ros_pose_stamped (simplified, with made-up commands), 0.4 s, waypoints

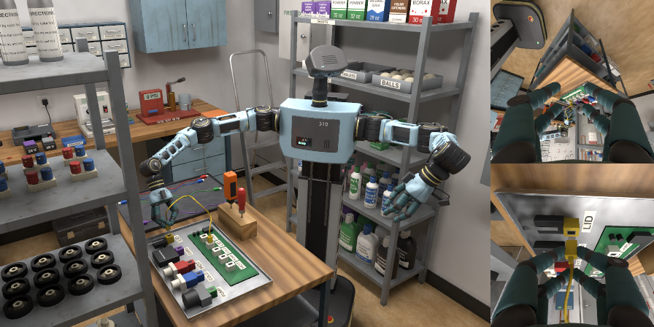R 591 -431 93, 30 45 -84, -83 56 0, 10, tips 19 -14 130, 19 12 129, -19 5 128, -19 -5 128. L 564 333 286, 0 -55 -83, 100 5 -3, 32, tips 18 24 131, 19 -24 131, -19 -24 131, -19 24 131. Base. Camera 1645 315 884, -85 -35 -40, -37 93 -2
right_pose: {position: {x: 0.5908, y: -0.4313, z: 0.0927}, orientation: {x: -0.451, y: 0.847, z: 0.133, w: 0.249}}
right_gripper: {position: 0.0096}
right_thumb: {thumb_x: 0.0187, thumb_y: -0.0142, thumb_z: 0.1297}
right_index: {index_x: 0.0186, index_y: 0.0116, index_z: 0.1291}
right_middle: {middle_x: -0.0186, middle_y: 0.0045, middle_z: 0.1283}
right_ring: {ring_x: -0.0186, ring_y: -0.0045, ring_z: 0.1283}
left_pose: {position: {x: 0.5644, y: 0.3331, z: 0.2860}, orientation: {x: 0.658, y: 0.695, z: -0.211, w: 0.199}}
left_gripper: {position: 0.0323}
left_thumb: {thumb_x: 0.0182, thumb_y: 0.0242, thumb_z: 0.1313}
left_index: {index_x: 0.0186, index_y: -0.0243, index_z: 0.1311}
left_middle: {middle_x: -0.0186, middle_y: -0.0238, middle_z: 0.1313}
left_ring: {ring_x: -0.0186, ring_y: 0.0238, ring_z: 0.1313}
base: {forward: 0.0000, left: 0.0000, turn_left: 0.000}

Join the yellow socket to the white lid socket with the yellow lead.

right_pose: {position: {x: 0.5945, y: -0.4261, z: 0.0756}, orientation: {x: -0.451, y: 0.847, z: 0.133, w: 0.249}}
right_gripper: {position: 0.0000}
right_thumb: {thumb_x: 0.0187, thumb_y: 0.0166, thumb_z: 0.1108}
right_index: {index_x: 0.0186, index_y: -0.0305, index_z: 0.0931}
right_middle: {middle_x: -0.0186, middle_y: -0.0339, middle_z: 0.0931}
right_ring: {ring_x: -0.0186, ring_y: 0.0335, ring_z: 0.0931}
left_pose: {position: {x: 0.5648, y: 0.3332, z: 0.2857}, orientation: {x: 0.658, y: 0.695, z: -0.211, w: 0.199}}
left_gripper: {position: 0.0324}
left_index: {index_x: 0.0186, index_y: -0.0246, index_z: 0.1310}
left_middle: {middle_x: -0.0186, middle_y: -0.0241, middle_z: 0.1314}
left_ring: {ring_x: -0.0186, ring_y: 0.0241, ring_z: 0.1314}
